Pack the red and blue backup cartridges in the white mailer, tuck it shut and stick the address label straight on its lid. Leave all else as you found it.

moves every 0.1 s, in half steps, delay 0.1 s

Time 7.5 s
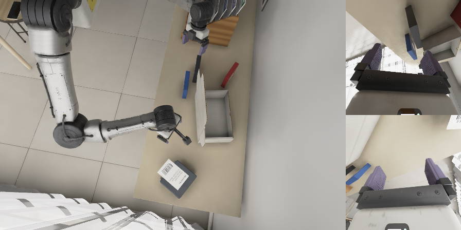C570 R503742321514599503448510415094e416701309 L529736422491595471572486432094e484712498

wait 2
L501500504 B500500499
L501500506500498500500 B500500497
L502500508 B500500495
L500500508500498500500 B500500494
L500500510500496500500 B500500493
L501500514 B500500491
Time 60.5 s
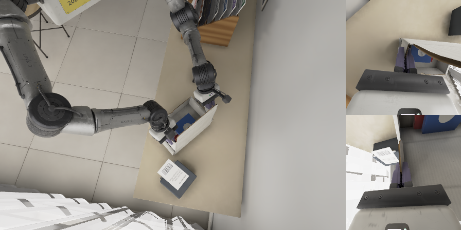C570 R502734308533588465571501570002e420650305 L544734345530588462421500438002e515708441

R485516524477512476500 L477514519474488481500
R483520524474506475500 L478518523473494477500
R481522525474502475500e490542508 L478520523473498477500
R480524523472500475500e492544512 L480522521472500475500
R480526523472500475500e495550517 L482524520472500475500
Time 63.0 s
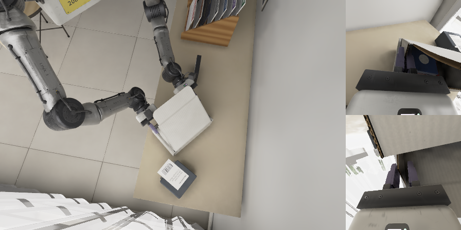C570 R490748323563526427576498565022e415683317 L534749356566524429427495431002e482725467

R453476559514496519500e488478480
R470476560521498522500
R488476558526500525500
R503470554528500527500
R511466551528500525500e522474495
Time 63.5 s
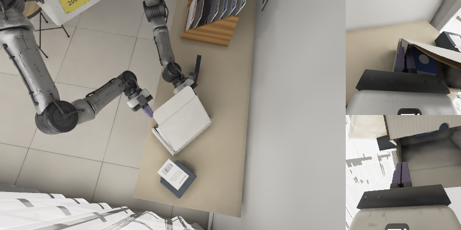C570 R482741339558550435574501567000e412678313 L534749356566524429427495431002e482725467

R514458546530500524500e525468495
R517454539530502524500e525466493
R521448532528502525500
R524444526528500525500
R530442514528500525500
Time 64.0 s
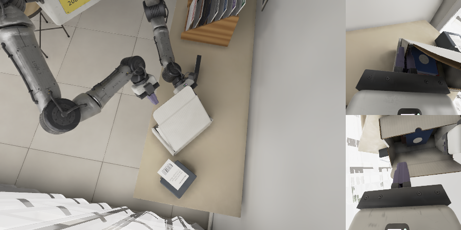C570 R487729349543576451575500567000e418670311 L534749356566524429427495431002e482725467

R534446505528502527500e525454493
R539456500530502526500e526458497
R540468496530500524500
R537496490525500521500
R530520486520500518500 L500502500500500500520
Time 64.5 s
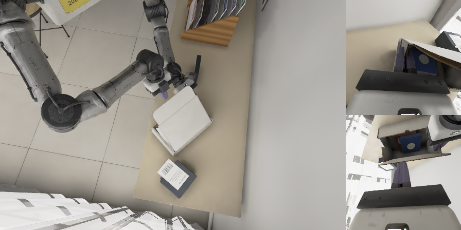C570 R495718350525592471575500566000e424660310 L534749356566524429427495431002e482725467

R519538486513500512500
R510540490 L497500503502500502500
R503526495 L482492522506504501500
R502510498 L468484542512508498497
L469476556517514494500
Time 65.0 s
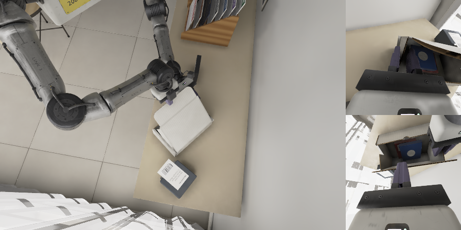C570 R500725347517597481575500566000e426663312 L531748359564526428426497433022e483725469

L482472551521518493478
L502468540523522493500
L518468529525526491500
R498506500 L527466521525528491500
R497510503 L532466516525528493500
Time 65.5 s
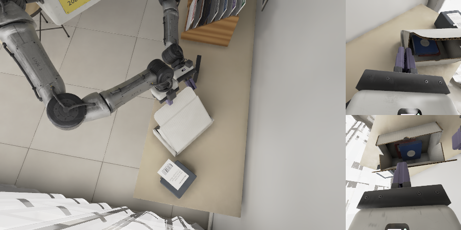C570 R500725347517597481575500566000e426664312 L529740370553537423415515449000e499718486

R495512505500502498500 L533470509525528493500
R495512505498502498500 L535472503525528493500
R495514505498500498500 L537478492525528495500
R495514505 L539482483527528494500
R495512505 L537486472527528494500
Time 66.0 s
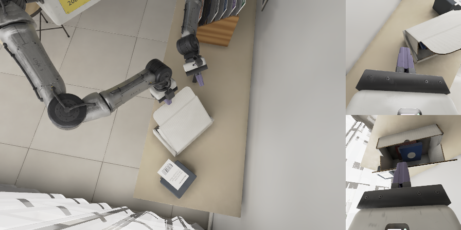C570 R499728349518596480575500566000e425665313 L537734371537551422408528474000e526702488

R495512505498500498500 L535492464525528495500
R495514505 L531498455525528495500
R495514505 L528504447525528495500
R495512505500500498500e500502502 L523508436525528495500
R495510505 L518512429525528495500
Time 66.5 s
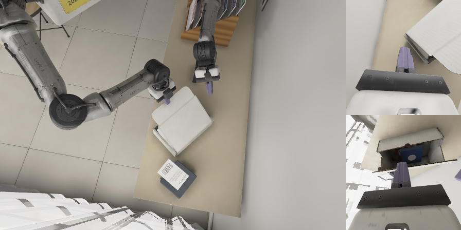C570 R497731350519596479575500566000e425667313 L546733359520568430407536508000e542687474

L511516424525528493500
R498504502 L504520422525528493500
L495524419523528493500
L486526417523530491500
L479530421520530490500
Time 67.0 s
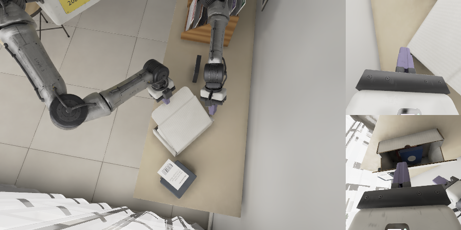C570 R497732351519596478575500566000e425668314 L548738338508581442416537540000e545679447

L472530424520530490500
L467532431518530490500
L464534438516532488500
L471538451514534487500
L478544462512532487500
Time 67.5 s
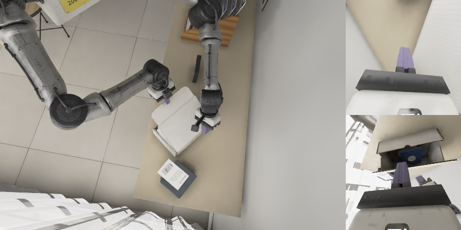C570 R497732351519596478575500566000e425668314 L540747320502589455435535567000e533677419

L487552478508524490500
L491560494503514495500
L490550508502506498500
L487532517
L490514512
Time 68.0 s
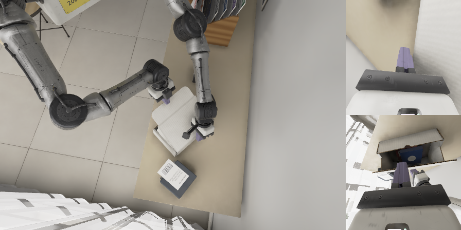C570 R497732351519596478575500566000e425668314 L536759317500591460448535578000e519681407

R500502500
hold
hold
R498506500493500495500 L504500499500498500500
R498512502488500490500 L506500499
R497514503487500488500 L506500501500498500500
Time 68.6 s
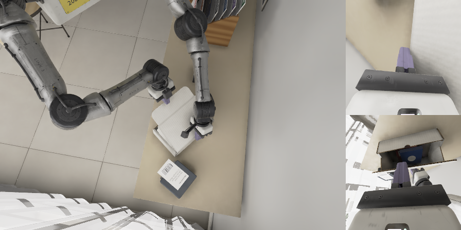C570 R497732351520595477575500566000e425668314 L536761318501591460448535578000e520683409

R498512502487500488500 L502500502
R498514500485498489500
R497514503487498488500 L498500500
R497514503487500488500
R498512502487500486500
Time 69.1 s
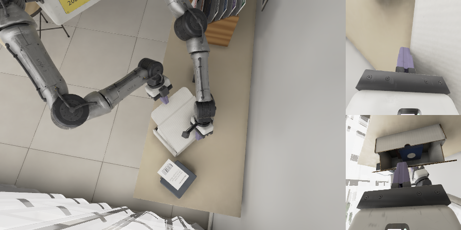C570 R496736352530589466575500567000e424671315 L536761318501591460447535577000e520683409

R498512502485500487500e503508505
R497514503485500489500
R498514502487500488500
R498514502487500488500
R500516500487500488500
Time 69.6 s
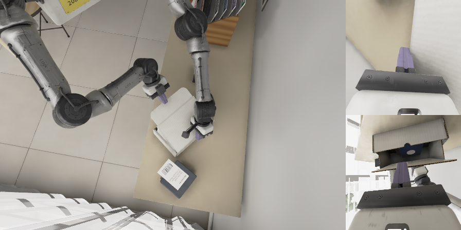C570 R495739353539581456575500567000e424675317 L536761318501591460447535577000e520683409

R500518500487500488500
R502518498487500488500
R503518495487500488500
R507516492485500489500
R508518490485500487500
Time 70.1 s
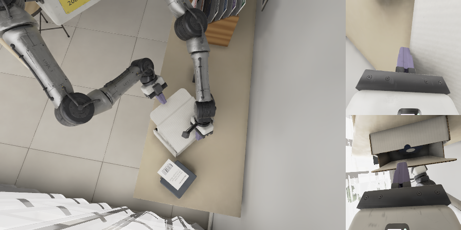C570 R494743354548570447574500567000e424679320 L536760318501591459447535577000e520683409

R515526483487500488500e507512513
R523532473490500490500e509508512 Le505494503
R531534463
R536532456500502500500
R526526468508502507500
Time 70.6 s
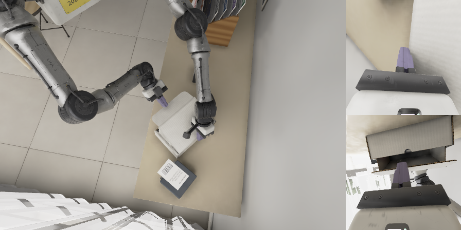C570 R497750351554561441574500567000e425683323 L537760318502591459447536577000e520682408

R516518480510500510500
R512510487513500512500
R510506488513500512500
R508504490513500514500e507482492 L495504505498502498500
R507504492515500513500e507482492 L495502505495502497500
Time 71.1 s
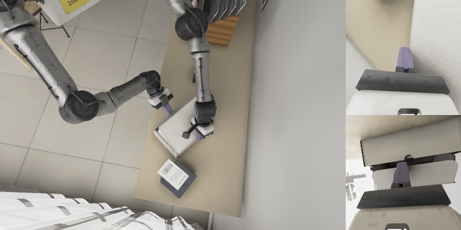C570 R501754346548569446574500567000e426682323 L537760318502591459447536577000e520682408

R507502492515500511500 L495502505492500493500
R507504492512500510500 L497502503490500492500
R505504495510500510500 L497502503489500488500
R503506497510500510500 L497502503487502488500
R502510498510500508500 L495502503485502489500
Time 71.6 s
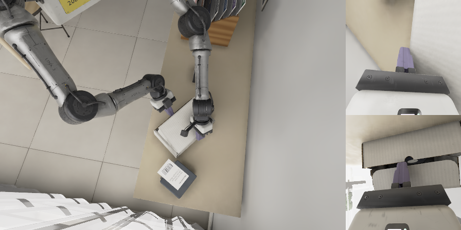C570 R503755344540580455574500567000e427679322 L537760318509588453450545574000e524682412

R500514500508500507500 L495502505485500489500
R498516502505500505500 L497504505485500487500
R497516505 L497504503483500487500
R495514505500500498500 L497504503483500487500
R495508507495500495500 L497504503483500489500
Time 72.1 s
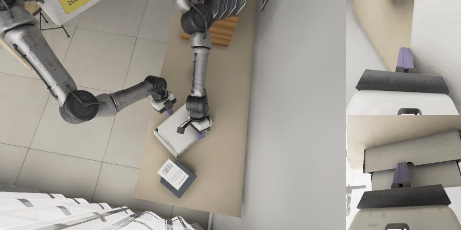C570 R502758345536584460574500567000e427680323 L537759318518579442456559568000e526684417

R490502510e500502500 L497504503485500489500
R486498513 L497504503485500489500e496520519
R490498510 L498504502490500492500
hold
hold
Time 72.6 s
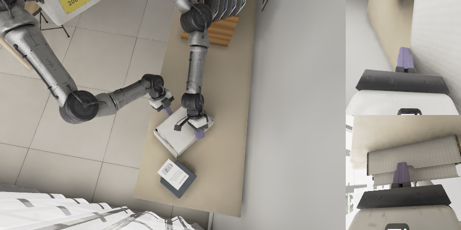C570 R500759347538582458574500567000e426681323 L536758318525571434463570561000e526688421

hold
R477488515496496501527
R454478526493490504530
R442482516485482507500 L500500500497498505500
R443492494480476510500e487478476 L503492497496494511500
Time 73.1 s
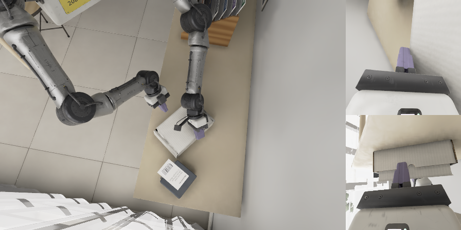C570 R495757350538582457572503569000e425681321 L536758318525570434463570561000e526688421

R448498474476472513500 L505486495497492515500
R453498461474472512500 L503480495497492517500
R461498451474472512500 L498480500498490521500
R466496446476472511500 L492482510500486527500
R473492440476474511500e457488472 L488482513500486529500
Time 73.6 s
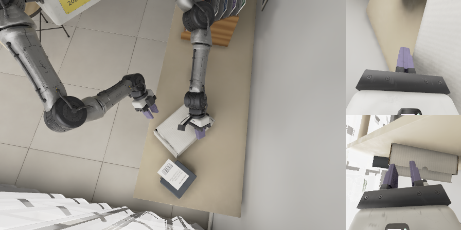C570 R482755342542575449550528582030e420675314 L537754318519573434447564556000e528686422

R478488435473474510500e445498473 L488480511500486529500
R482484436473474510500e449492474 L486482511501486526500
R489480437473472510500e456484475 L483484514501486526500
R494478434473472510500e461482478 L479486517502486528500
R497478435474474512500e459484480 L472488520504484528500
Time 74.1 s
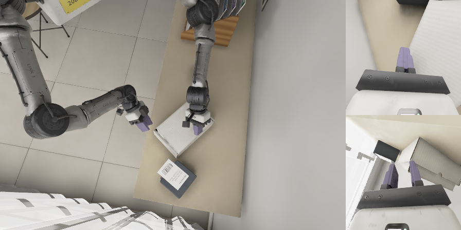C570 R477751325549567444525551582030e408671307 L533749321509577437426548548000e532685426

R501478436474474512500 L466490522505484525500
R506478440474474512500e476478485 L466490522505484525500
R512478442474472512500e479480486 L466492522506486527500
R515482446474474512500e485480489 L465490520506486527500
R518484449474474512500e488488492 L466490522505484525500
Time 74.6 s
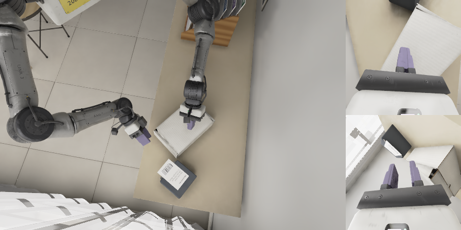C570 R478746309556559442499571571030e400666303 L524747327498581441411525538000e534687432

R518486451474474514500e491490494 L466488522505484525500
R520494457474474514500e493492495 L464490522506484527500
R521498463474474514500e500500500 L467492519505486525500
R522506469474476514500e507504503 L477498515505486522500
R521510473476476513500e507508505 L484504510506488519500
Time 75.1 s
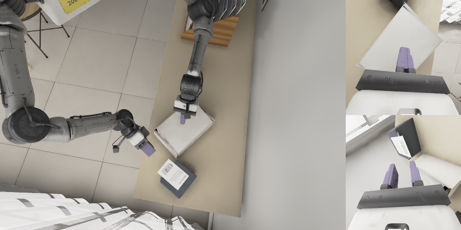C570 R483743297563552443475583549030e399663301 L515744332487582444403502525000e534689437

R517514482478480513500e499516506 L491508504506490519500
R512514487484484512500 L496510501506490517500
R505510495491490506500 L497512503507490515500
R502502498 L497512503507490515500
L497512503507490515500
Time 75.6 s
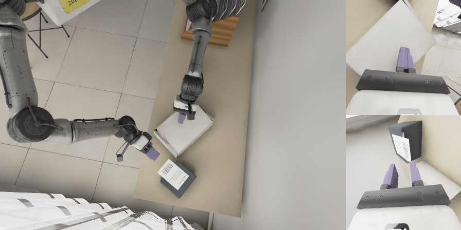C570 R487746294567550445461587532030e400666303 L513746333480583447402486515000e533691437

L495512503507488515500
L497512503508488517500
L496512501506490517500
L498512500505492513500
L498512500507492513500
